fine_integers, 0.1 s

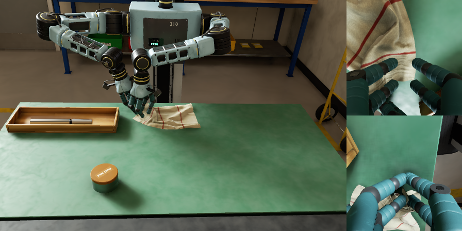R 345 -134 24, 0 35 -94, -99 10 4, 0, tips 18 -2 131, 19 6 133, -19 11 131, -19 -3 131. L 429 -95 42, 0 0 -100, 76 -65 0, 19, tips 18 18 130, 19 -17 130, -19 -17 130, -19 17 130. Base. Camera 1448 -42 706, -83 6 -56, 4 100 4
34491,-13437,2367,-19241,21457,3823,0,1828,-206,13106,1857,633,13330,-1857,1075,13093,-1857,-291,13062,42875,-9503,4156,28479,13224,64,1871,1843,1819,13021,1857,-1672,13020,-1857,-1659,13012,-1857,1680,12988,0,0,0

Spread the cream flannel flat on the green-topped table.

34469,-13430,2198,-19230,21466,3838,56,1900,2884,10715,1857,-4077,8929,-1857,-3239,9510,-1857,3718,9232,42433,-9620,2342,28479,13225,68,2018,1843,1988,13109,1857,-1827,13105,-1857,-1869,13096,-1857,1895,13073,4,9,0
